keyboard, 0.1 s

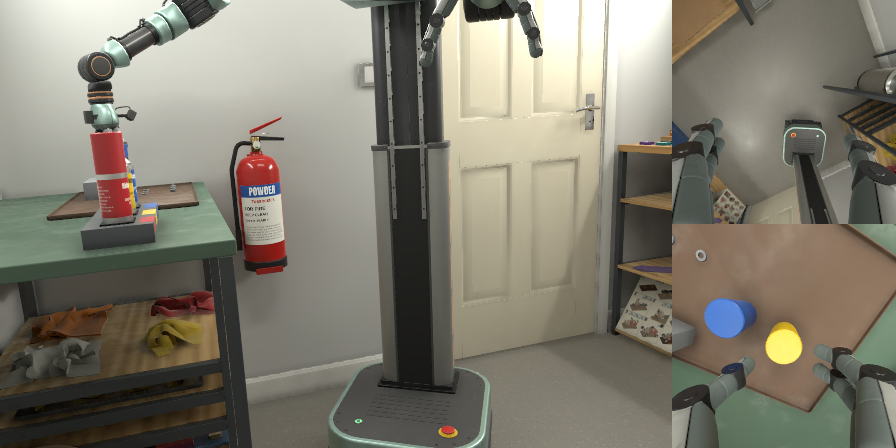R -578 86 1389, 1 100 1, 73 0 -69, 63, tips 0 -41 145, 12 40 146, -12 39 147. L 205 -75 795, 0 100 0, -95 0 31, 126, tips 0 75 145, 12 -74 147, -12 -74 147. Base. Camera 1058, -1 20 98, 100 6 0

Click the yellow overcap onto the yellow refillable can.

R> f3
